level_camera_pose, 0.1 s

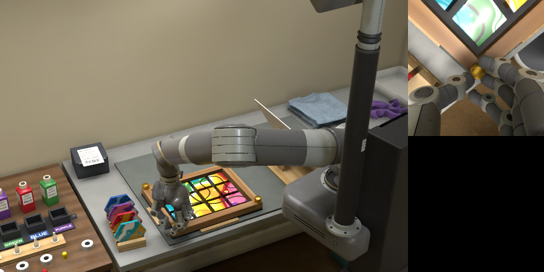R -112 1298 1570, 0 100 1, 94 0 -34, 8, tips 0 -14 174, 30 12 177, 0 18 178, -30 -2 173. Base. Camera 1363, 0 52 85, 100 1 0
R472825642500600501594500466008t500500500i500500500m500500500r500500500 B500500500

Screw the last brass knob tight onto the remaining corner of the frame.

R471825643500600500580500440000t500518492i500489496m500485494
